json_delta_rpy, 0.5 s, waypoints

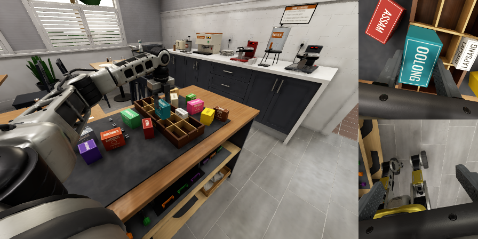R 291 -179 266, 0 0 -100, 0 -100 0, 110. L 507 433 175, 2 7 -100, 96 -27 0, 46. Base. Head 35 35. Camera 112 51 470, 66 47 -58, 58 -81 0

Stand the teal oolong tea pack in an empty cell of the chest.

{"right": {"position": {"x": 0.0, "y": 0.1, "z": 0.1}}, "left": {"position": {"x": 5.4, "y": -7.2, "z": -18.8}, "rotation": {"roll": 0.0, "pitch": -0.1, "yaw": 0.5}, "grip": 0.40}}
